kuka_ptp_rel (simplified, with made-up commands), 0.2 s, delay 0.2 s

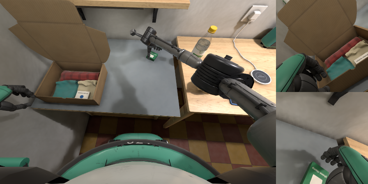R joints 69 5 -71 44 19 -69 80, 688 -95 37, 4 -3 -100, 85 -53 5, 82, tips 15 -2 125, 21 95 126, 4 96 125, -13 96 122, -27 94 108. L joints 82 139 -108 138 90 -10 -16, 291 438 157, 26 -1 -96, -96 7 -26, 19, tips 15 -30 124, 21 -64 125, 4 -64 125, -13 -64 122, -28 -66 109. Torso joints 234. Base. Head 0 55. Camera 128 0 545, 46 0 -89, 0 -100 0

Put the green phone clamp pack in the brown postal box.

R: PTP_REL {A1 0.00, A2 -1.06, A3 -0.04, A4 -2.18, A5 -0.15, A6 1.20, A7 -0.13}
R: GRIP(82.4)
L: GRIP(18.8)
